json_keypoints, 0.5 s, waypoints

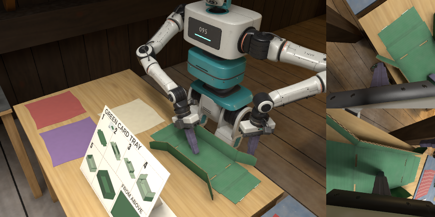R 376 233 16, -1 50 -86, -4 86 50, 0. L 225 405 43, 0 0 -100, 90 -43 0, 0. Base. Camera 1053 871 920, -50 -64 -59, -79 62 0
{"right": {"points": [377.3, 172.7, 119.5, 376.7, 224.3, 10.7, 376.0, 241.6, 20.7]}, "left": {"points": [225.6, 404.6, 162.7, 234.4, 400.4, 42.7, 216.3, 408.9, 42.7]}, "base": [0.0, 0.0, 0.000]}

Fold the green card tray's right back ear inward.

{"right": {"points": [374.7, 173.9, 105.5, 372.6, 223.7, -4.1, 372.0, 241.3, 5.8]}, "left": {"points": [282.6, 433.9, 161.6, 292.1, 431.3, 41.6, 272.8, 436.4, 41.7]}, "base": [0.1, -0.1, 0.000]}
